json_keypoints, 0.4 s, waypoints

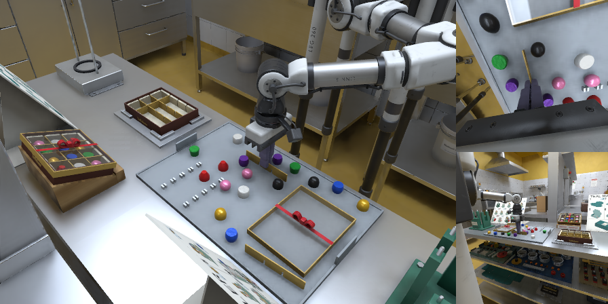R 648 36 34, -1 0 -100, 100 -7 -1, 1. Camera 1209 397 604, -59 -50 -63, -66 75 1
{"arm": {"points": [649.4, 35.9, 153.7, 638.0, 36.7, 33.8, 658.9, 35.3, 33.6]}}

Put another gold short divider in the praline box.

{"arm": {"points": [649.4, 25.3, 201.4, 638.5, 26.4, 81.5, 658.4, 24.2, 81.3]}}
